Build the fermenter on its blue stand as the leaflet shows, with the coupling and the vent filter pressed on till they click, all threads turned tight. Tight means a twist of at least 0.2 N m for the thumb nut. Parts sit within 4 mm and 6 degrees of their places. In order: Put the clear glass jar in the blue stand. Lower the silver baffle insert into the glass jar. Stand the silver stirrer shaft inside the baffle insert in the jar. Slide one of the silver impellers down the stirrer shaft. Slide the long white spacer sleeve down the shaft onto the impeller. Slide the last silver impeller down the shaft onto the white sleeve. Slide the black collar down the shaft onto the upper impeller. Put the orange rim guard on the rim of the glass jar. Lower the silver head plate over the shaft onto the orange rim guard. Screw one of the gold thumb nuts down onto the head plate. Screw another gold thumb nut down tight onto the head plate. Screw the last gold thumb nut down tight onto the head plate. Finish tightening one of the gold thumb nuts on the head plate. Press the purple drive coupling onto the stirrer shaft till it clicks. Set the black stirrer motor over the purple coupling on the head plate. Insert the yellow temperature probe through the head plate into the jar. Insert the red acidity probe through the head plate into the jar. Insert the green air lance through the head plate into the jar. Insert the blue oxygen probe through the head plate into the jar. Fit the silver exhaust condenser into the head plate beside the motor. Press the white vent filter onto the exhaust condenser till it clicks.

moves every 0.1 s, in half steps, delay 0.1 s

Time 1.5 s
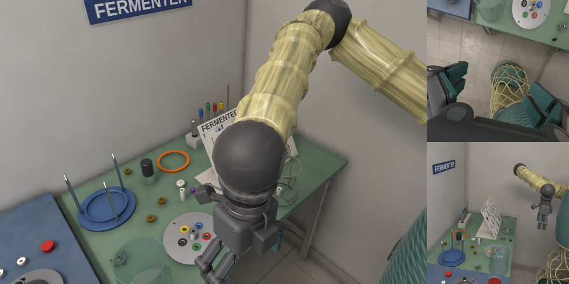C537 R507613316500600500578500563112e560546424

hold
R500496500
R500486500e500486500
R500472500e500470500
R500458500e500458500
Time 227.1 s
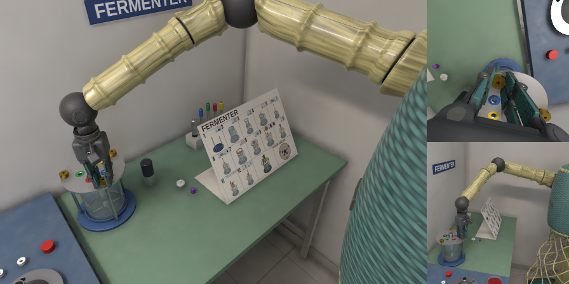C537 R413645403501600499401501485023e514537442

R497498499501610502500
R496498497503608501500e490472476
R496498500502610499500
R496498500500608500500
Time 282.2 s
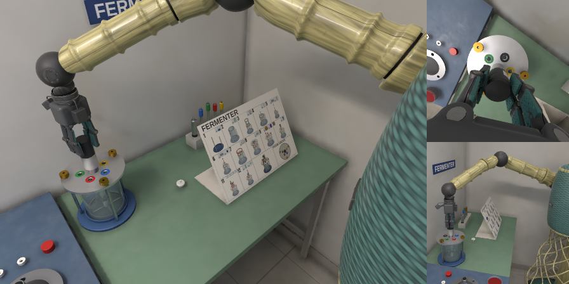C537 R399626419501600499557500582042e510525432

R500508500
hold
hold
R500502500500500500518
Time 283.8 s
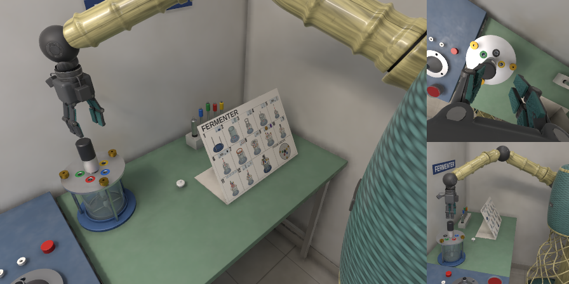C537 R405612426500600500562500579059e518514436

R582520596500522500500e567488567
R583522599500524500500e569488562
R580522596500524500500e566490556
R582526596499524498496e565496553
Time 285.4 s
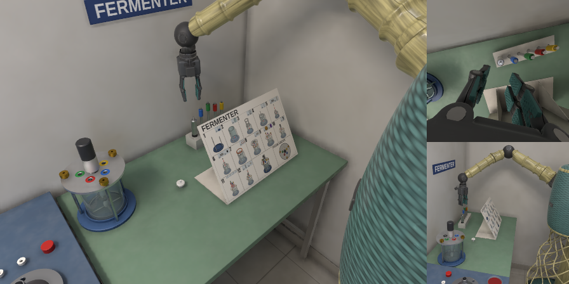C537 R472631507500600499598500522042e573515477

R582526596501524497500e546528524
R579530595502524499500e542530521
R574534590502522499500e538536521
R565542577500518500500e525538519
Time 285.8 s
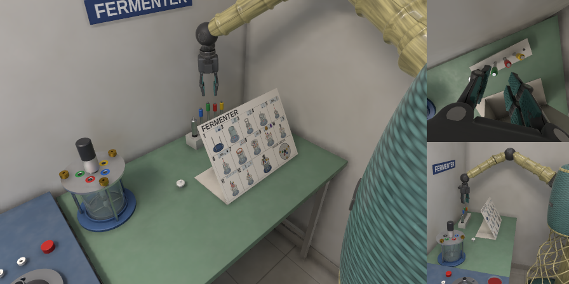C537 R492638531501600499600499502038e584521482

R549552558500514500500e512538514
R531546536502510499497e504530509
R516528519
R508512507503502501500
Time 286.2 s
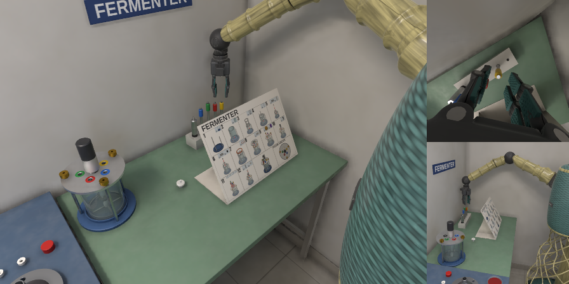C537 R503648544501600498600499491038e588529486

hold
hold
hold
hold
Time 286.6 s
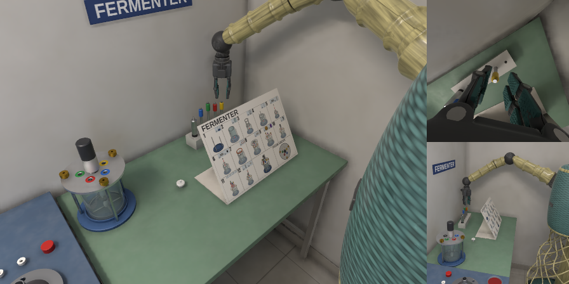C537 R504650545500600499599500490035e588530486

hold
R499498498
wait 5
R498496496
hold
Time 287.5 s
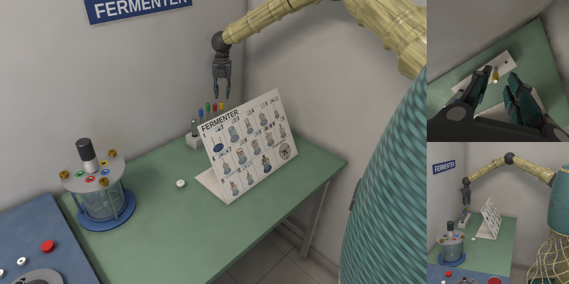C537 R504650545500600500599500490035e588530486

R499498498
hold
R499502498
R496520497
R494540496500500500495
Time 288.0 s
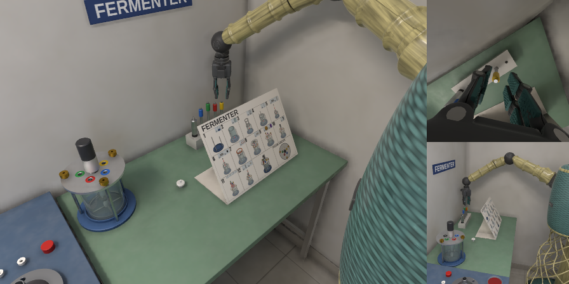C537 R504650545500600500599500490035e588530486

R496544497
R499534498
R501516497
R499502498
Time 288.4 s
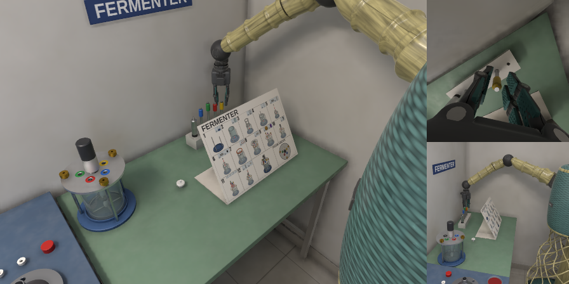C537 R503659545500600499599499490030e584535486

hold
R499498498500500500469
hold
hold
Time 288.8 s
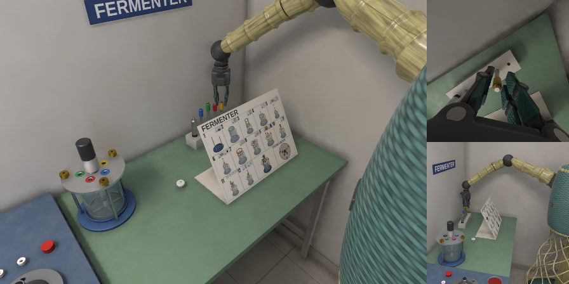C537 R503659545500600499599500490018e584535486

hold
hold
hold
R499478498
R499454498e514476497
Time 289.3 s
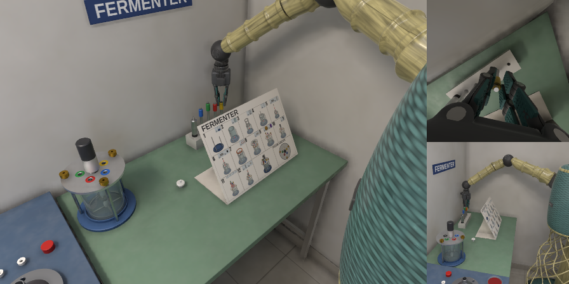C537 R503659545500600499599500490017e584535486

R499428498e521466496
R500410496e523454493
R497392495e524446490
R494382492e524442486
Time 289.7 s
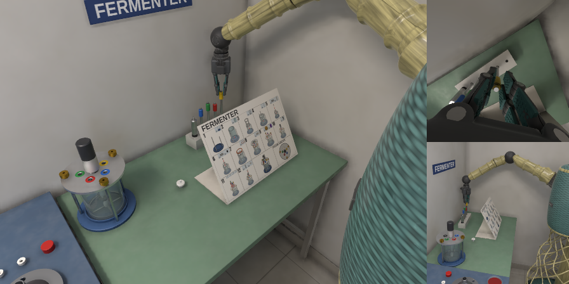C537 R503643545500600500599500490017e588528485

R492376488499502498500e521442483
R488376486e517442480
R480392474499502498500e505448479
R468414458500504500500e494452479
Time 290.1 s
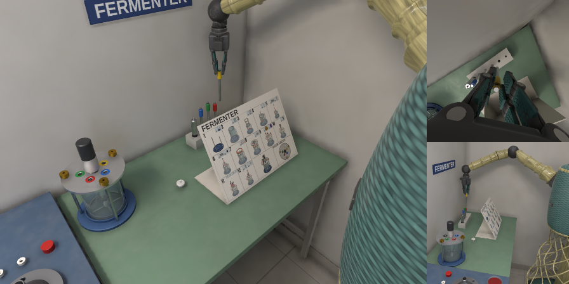C537 R501620543500600500599500489017e593515482

R446442437500508500500e477458476
R431462421500510500500e461464475
R422482407499510498500e449470474
R416490404500510500500e444472472
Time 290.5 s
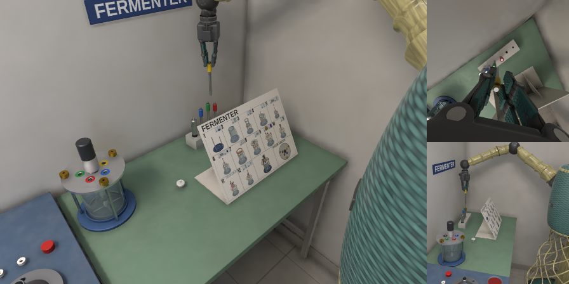C537 R489606528501600500599499483017e589506477

R414494400500510500500e438476471
R417496401498510501500
R417496401498510501500
R417494401501510502500e434482462
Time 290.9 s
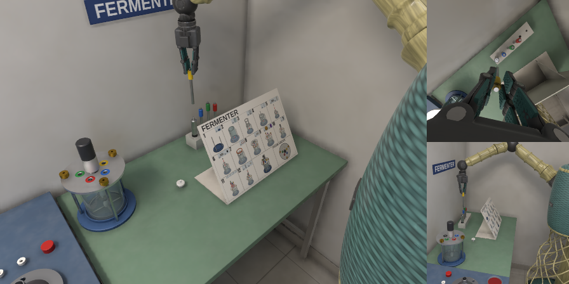C537 R471605507501600499597499475017e576500470

R416494399501510502500e434486462
R417496401498510501500e432488458
R417496403498512501500e428490455
R417496401500512500500e429494453
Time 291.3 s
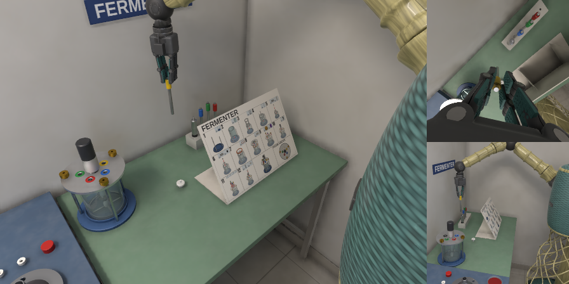C537 R453604486501600499595499468017e561496461

R417496401500510500500e427496449
R417494401500510500500e428498446
R417494401501510502500e430502446
R418496403499510503500e431506443
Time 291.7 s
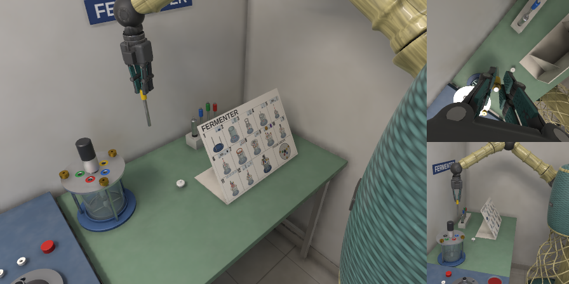C537 R435603465501600500592499460017e544495450

R418496403499510503500e430510441
R418496403500510500500e431512438
R422502407500510500500e432518440
R427512413501510502500e436524445
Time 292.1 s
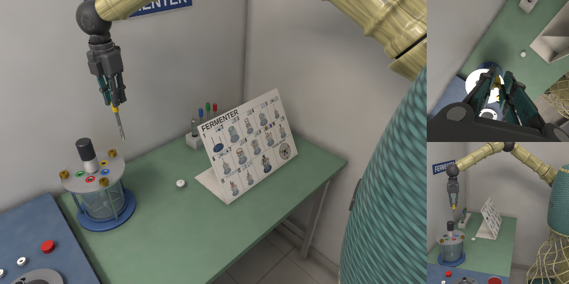C537 R417603444501600500588499453017e529497437

R443526432501508502500e449528456
R461538453e461530471
R478536473498502501500e474524484
R490524489
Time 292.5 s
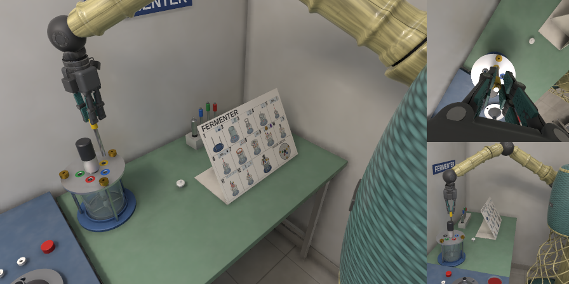C537 R406609430501600500586499449017e517504427

R498510496
hold
hold
hold
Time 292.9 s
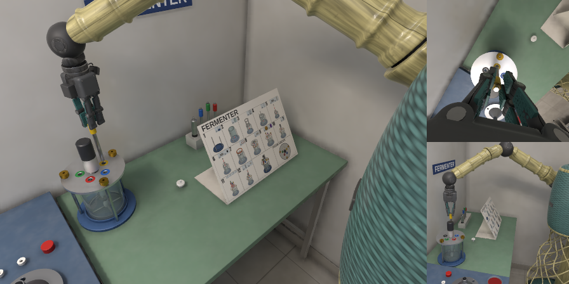C537 R405611430501600499586499449017e515505426

hold
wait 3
R501500502
hold
hold
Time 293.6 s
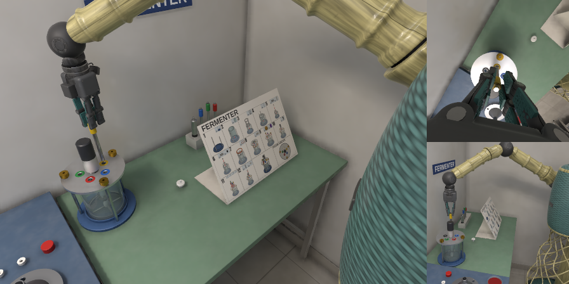C537 R406612430501600499586499449017e515505426

hold
R498510496
R498522496501500502500
R499526498
R500520500
